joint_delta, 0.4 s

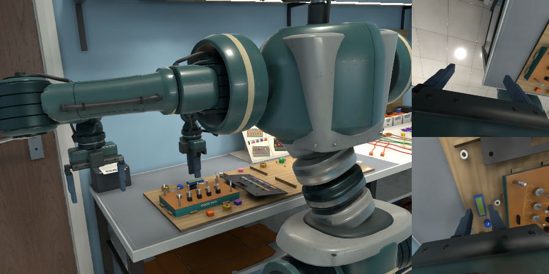R joints 69 -5 -80 54 -113 87 -33, 514 62 55, 0 0 -100, -100 -1 0, 35. L joints 86 85 -97 114 85 -80 29, 360 407 123, 0 -1 -100, 0 -100 1, 110. Torso joints 415. Base. Camera -488 539 448, 86 -45 -24, -48 -88 -6

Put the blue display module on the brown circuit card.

R488501491498492483501501 B500500500
